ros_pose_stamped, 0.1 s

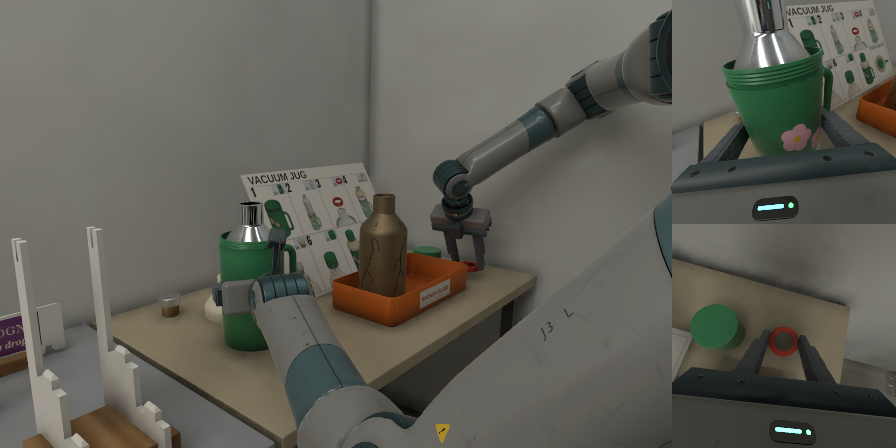R 358 -739 36, -14 -51 -85, -96 27 0, 53. L 705 -258 91, 59 -77 -24, -80 -61 0, 109. Camera 295 502 387, 31 -93 -21, -95 -31 0
right_pose: {position: {x: 0.3576, y: -0.7386, z: 0.0355}, orientation: {x: 0.581, y: -0.766, z: 0.168, w: 0.218}}
right_gripper: {position: 0.0529}
left_pose: {position: {x: 0.7045, y: -0.2583, z: 0.0906}, orientation: {x: 0.705, y: -0.350, z: 0.553, w: 0.273}}
left_gripper: {position: 0.1090}

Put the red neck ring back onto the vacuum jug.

right_pose: {position: {x: 0.3947, y: -0.7275, z: 0.0770}, orientation: {x: 0.581, y: -0.766, z: 0.167, w: 0.220}}
right_gripper: {position: 0.0430}
left_pose: {position: {x: 0.7047, y: -0.2585, z: 0.0901}, orientation: {x: 0.706, y: -0.350, z: 0.552, w: 0.273}}
left_gripper: {position: 0.0990}
